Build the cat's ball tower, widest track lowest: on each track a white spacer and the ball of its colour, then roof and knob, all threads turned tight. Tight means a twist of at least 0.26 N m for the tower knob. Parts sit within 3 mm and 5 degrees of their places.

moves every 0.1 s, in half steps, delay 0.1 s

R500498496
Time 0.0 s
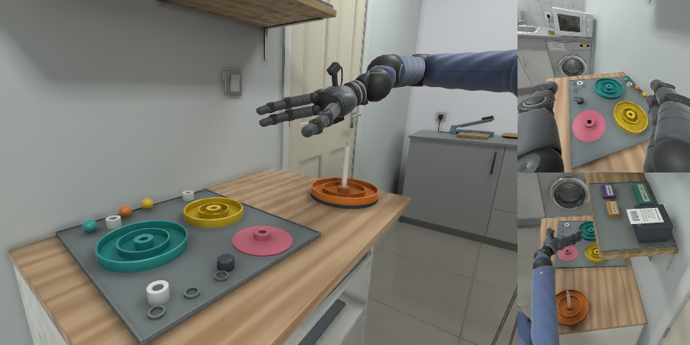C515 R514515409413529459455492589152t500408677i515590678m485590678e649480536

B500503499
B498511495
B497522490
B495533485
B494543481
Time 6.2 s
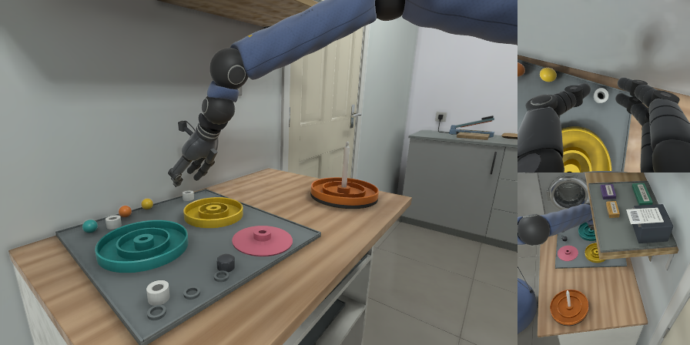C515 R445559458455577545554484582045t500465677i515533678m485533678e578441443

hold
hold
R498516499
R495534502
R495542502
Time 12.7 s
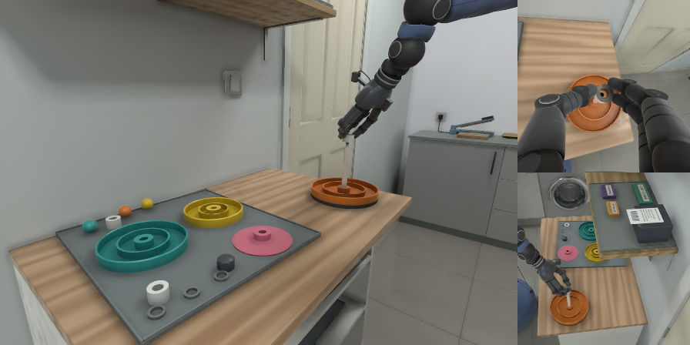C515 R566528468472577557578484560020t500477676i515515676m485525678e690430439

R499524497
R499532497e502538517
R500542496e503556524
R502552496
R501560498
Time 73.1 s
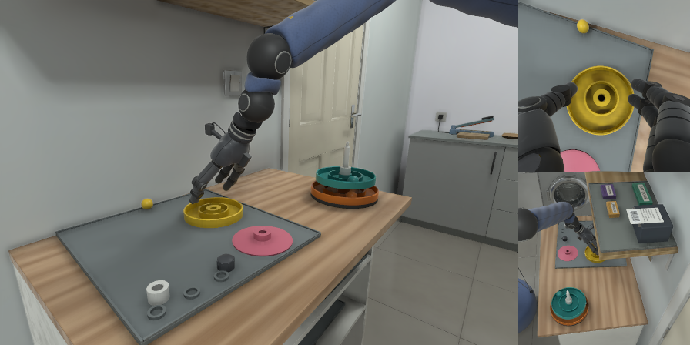C515 R468559430454582535550492586091t500443676i515556678m485556678e589429442

hold
R499518497
R502534496
R502542496
R499534497
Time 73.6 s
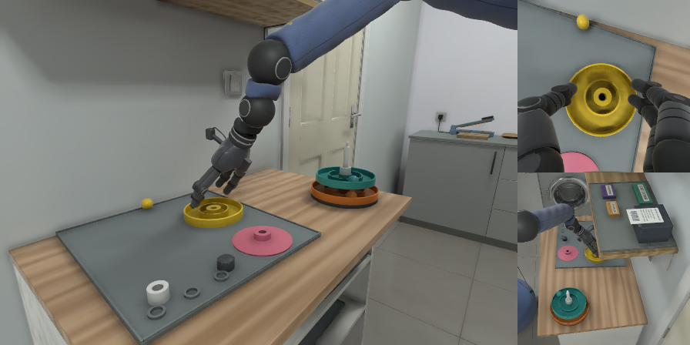C515 R468564430454582534550492586091t500443676i515556678m485556678e587433443

R499528497
R501518498
R501508498
hold
hold
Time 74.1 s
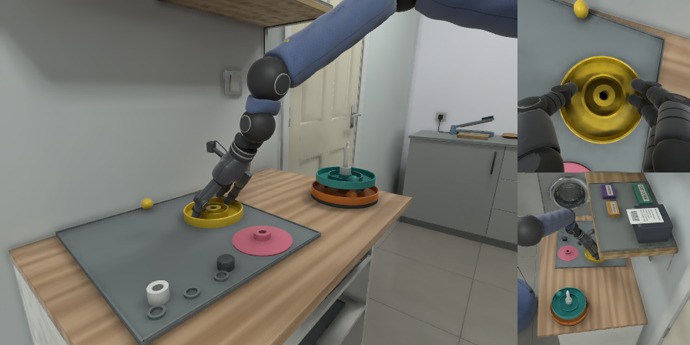C515 R468570430454582534550492586091t500443676i515556678m485556678e586437444

Rt500505500i500495500m500496500
Rt500512500i500488500m500488500
Rt500512500i500488500m500488500
Rt500512500i500488500m500488500
Rt500502500i500499500m500498500
Rt500507499i500499500m500494499
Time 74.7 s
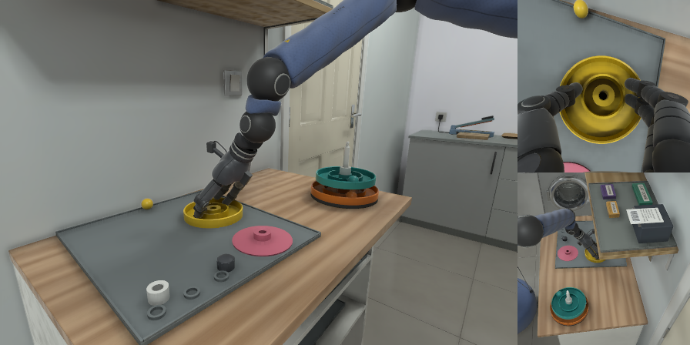C515 R468570430454582534550492586071t500452677i515542678m485549678e586437444

Rt500512498i500496499m500489498
Rt500513498i500494499m500488498
Rt500515498i500492499m500484498
Ri500494499m500482498
Rt500514498i500495499
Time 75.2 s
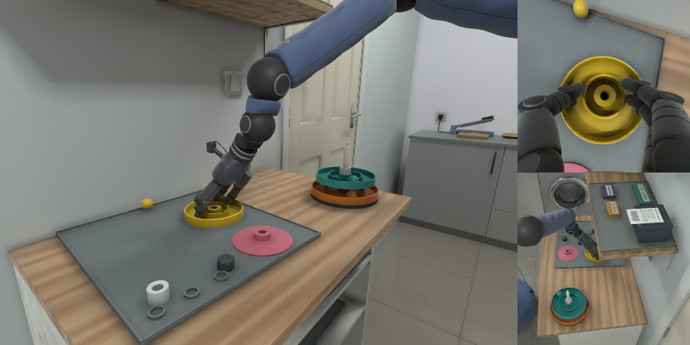C515 R468570430454582534550492586066t500455676i515535677m485550678e586437444

Ri500497500m500481498
hold
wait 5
R504484497
R505468498
R511448501e523468494
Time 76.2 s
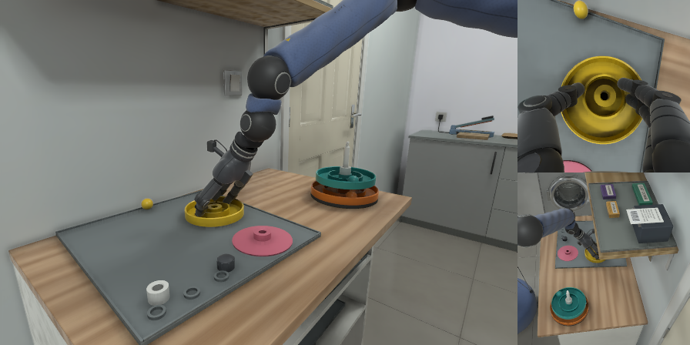C515 R469567430454582534550492586064t500455676i515533677m485550678e587435444

R521434504500502500500
R541426512500506500500
R562428523500508500500
R581438531501512498500
R589448533501514498500e584464503
